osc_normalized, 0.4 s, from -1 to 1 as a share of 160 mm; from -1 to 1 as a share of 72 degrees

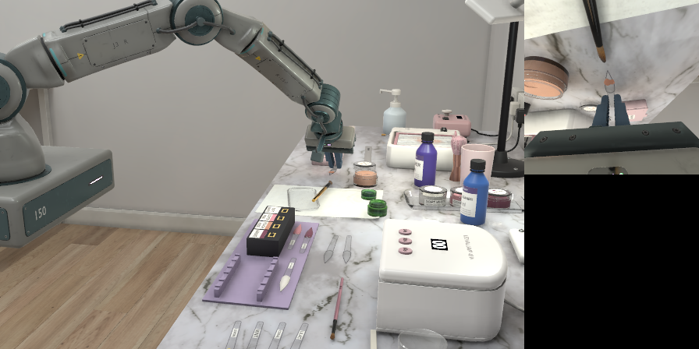R 610 523 35, 6 64 -76, -100 9 -1, 8. Base. Camera 782 -959 440, -23 93 -28, 97 23 -1

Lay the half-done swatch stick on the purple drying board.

[-0.054, -0.668, 0.185, -0.001, -0.005, 0.022, 1.00, 0.000, 0.000, 0.000]
